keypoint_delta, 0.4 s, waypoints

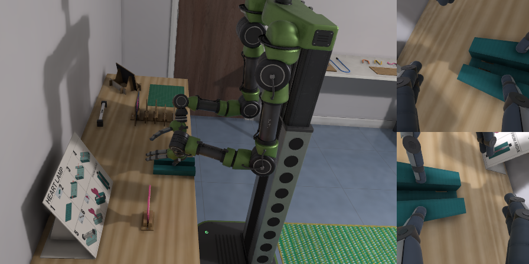R -64 1004 1462, -51 65 -56, -81 -59 5, 126, tips 0 -72 147, 12 74 147, -12 74 147. L -68 1013 1363, -58 70 42, 81 46 36, 126, tips 0 75 146, 12 -74 147, -12 -74 147. Base. Camera 1098, 5 53 85, 100 -10 0

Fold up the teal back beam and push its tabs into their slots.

R502488497469484500514506501t500513498i500483500m500484500 L505490503495503494497496497t500519489i500500500m500499500 B500500500
